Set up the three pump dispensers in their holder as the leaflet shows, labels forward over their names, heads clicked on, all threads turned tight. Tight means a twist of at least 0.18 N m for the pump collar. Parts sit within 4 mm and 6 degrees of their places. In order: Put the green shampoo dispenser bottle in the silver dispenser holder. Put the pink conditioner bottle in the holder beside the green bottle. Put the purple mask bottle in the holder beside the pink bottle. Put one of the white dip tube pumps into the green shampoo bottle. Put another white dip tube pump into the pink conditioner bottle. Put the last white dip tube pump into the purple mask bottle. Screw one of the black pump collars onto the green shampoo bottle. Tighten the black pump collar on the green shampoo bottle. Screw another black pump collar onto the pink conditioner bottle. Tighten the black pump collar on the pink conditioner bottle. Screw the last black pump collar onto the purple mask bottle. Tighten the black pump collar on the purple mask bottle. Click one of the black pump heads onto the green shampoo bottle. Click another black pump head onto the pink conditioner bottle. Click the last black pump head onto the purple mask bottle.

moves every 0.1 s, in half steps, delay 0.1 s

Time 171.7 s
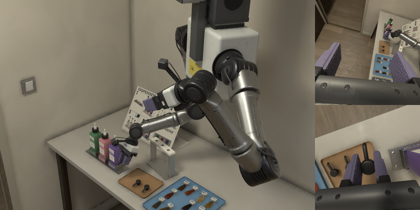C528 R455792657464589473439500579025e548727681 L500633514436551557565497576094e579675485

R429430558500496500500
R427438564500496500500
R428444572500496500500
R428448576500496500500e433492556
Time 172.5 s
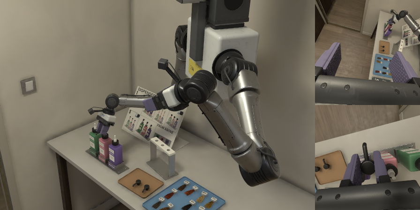C528 R426769686466589470434500575025e523725699 L500633514436551557565497576094e579675485

R443480595502496502500
R451490595502494502500
R471502584500496500500
R491514563500498500500
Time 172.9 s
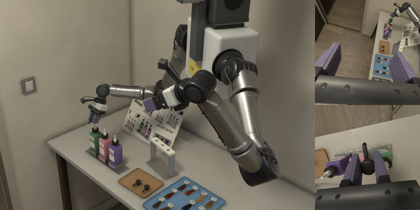C528 R412764709467589469431499572025e507717711 L500633514436551557565497576094e579675485

R504524538
R505528514
R502520502e498496504
R500510498e500496506
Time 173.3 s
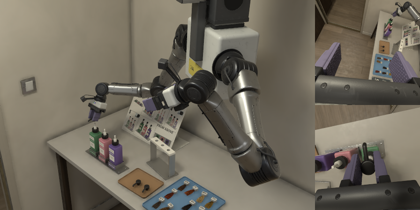C528 R412768716467589469431499572025e507716713 L500633514436551557565497576094e579675485

R500502500e500500502
hold
hold
R500504502
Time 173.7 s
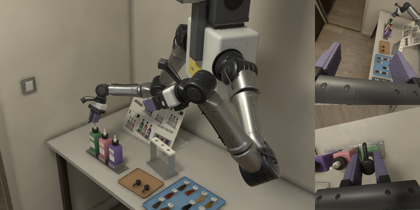C528 R412770716467589469431499572025e507716713 L500633514436551557565497576094e579675485

R502508502
R502510502500498500500
R500514502
R498514500
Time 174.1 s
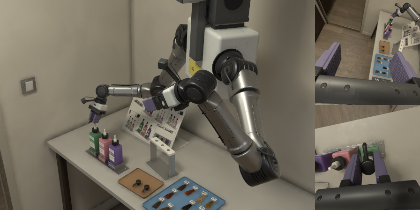C528 R413771716467589469430499572025e506716713 L500633514436551557565497576094e579675485

R500516500
R504524498
R508528496
R510534493500500498500
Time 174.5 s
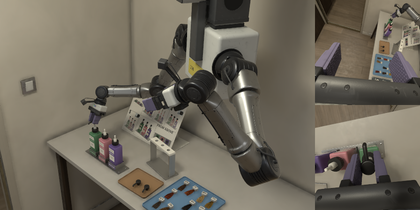C528 R412773717467589469430499572025e506715713 L500633514436551557565497576094e579675485

R510538493
hold
hold
R508522494
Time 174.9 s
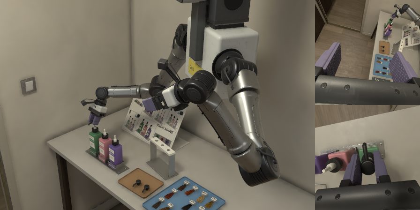C528 R412774717467589469430499572026e505715713 L500633515436551557565497576094e579675485

R508514494
R506508494
R502500496
hold
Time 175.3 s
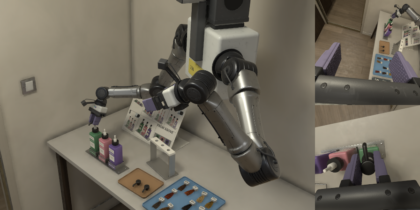C528 R413774716467589469430499571025e506716713 L500633514436551557565497576094e579675485

hold
hold
R500498502500500500515
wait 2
R500500500
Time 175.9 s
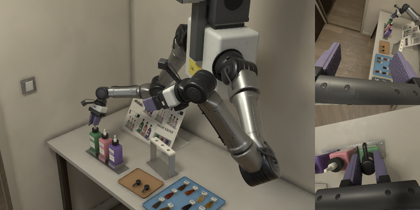C528 R413774716467589469430499571025e505716713 L500633514436551557565497576094e579675485

hold
hold
R500498500
R500488500
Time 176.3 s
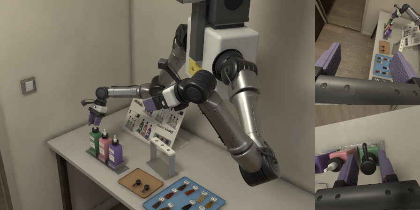C528 R413774716467589469430499571040e505716713 L500633514436551557565497576094e579675485

R500474498
R497464490
R497462478
R507470452
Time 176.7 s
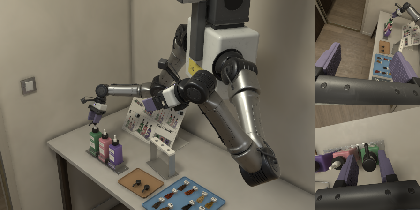C528 R412768715467589469430499571040e507716713 L500633514436551557565497576094e579675485

R524480427500498500500
R543500409
R555516407498498500500
R563528406498496498500e562526462
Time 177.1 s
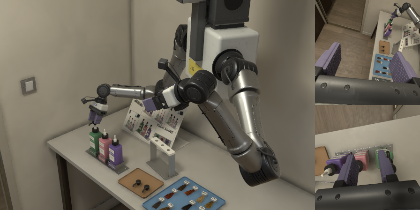C528 R419765698468589469429499571040e517722705 L500633514436551557565497576094e579675485

R565532410e564522464
R567536416500498500500e566518458
R569542416e566514454
R572546418500498500500
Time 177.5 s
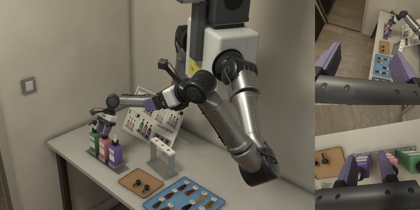C528 R434773679469589468428500570040e531726696 L500633514436551557565497576094e579675485

R570548424500496500500
R572552426
R572554428500498500500
R572558432e554500463
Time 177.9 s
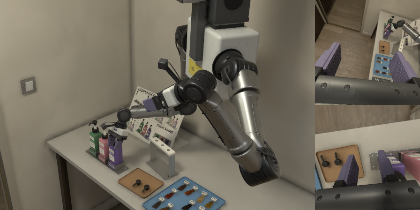C528 R447782664469589467427500568040e542727688 L500633514436551557565497576094e579675485

R573562436500498500500e548498467
R575566442
R573570448500498500500
R566572462
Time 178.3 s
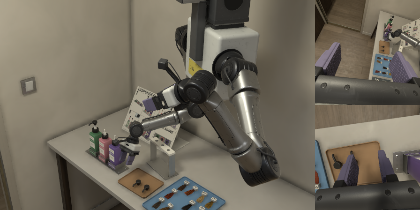C528 R464796649469589467426500568040e553726680 L500633514436551557565497576094e579675485

R557570477500498500500
R538552492
R520532503
R508516506
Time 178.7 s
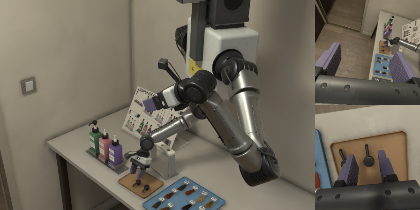C528 R476811644470589467425499567040e557726676 L500633514436551557565497576094e579675485

hold
hold
hold
hold
R498510500
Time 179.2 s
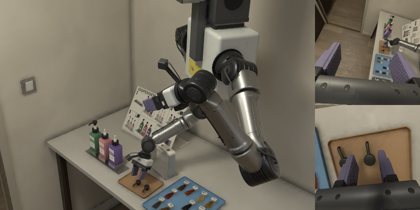C528 R477812644470589467425500567040e557726677 L500633514436551557565497576094e579675485

R498524500
R498536500500500498500
R500542500e466506508
R500536500e470504508
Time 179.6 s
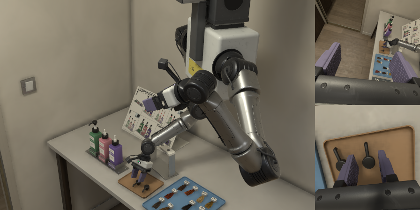C528 R477818644471590467425500567040e551727677 L500633514436551557565497576094e579675485

R500524500
hold
R500502500
hold
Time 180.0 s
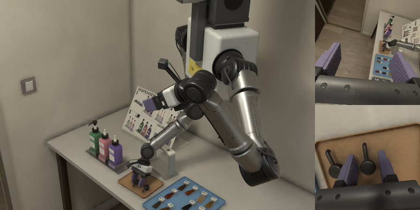C528 R476823644470590467425500567040e549727677 L500633514436551557565497576094e579675485

hold
R500500500500500500475
hold
hold
hold
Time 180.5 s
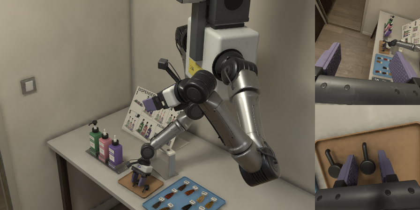C528 R477823644471590467425500567040e549727677 L500633514436551557565497576094e579675485

hold
hold
hold
hold
R500498500
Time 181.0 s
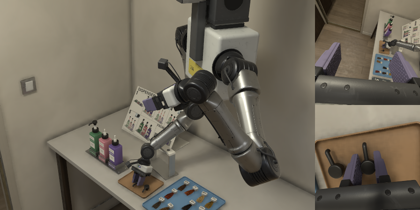C528 R477823644471590467425500567025e549727677 L500633514436551557565497576094e579675485

R500488500
R498474498
R488460497
R474448497
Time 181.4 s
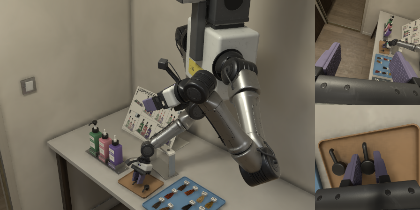C528 R476819644471590467425500566025e551727677 L500633514436551557565497576094e579675485

R454432509
R441420523498502500500
R432418538e481502527
R433422550500502500500e472504536
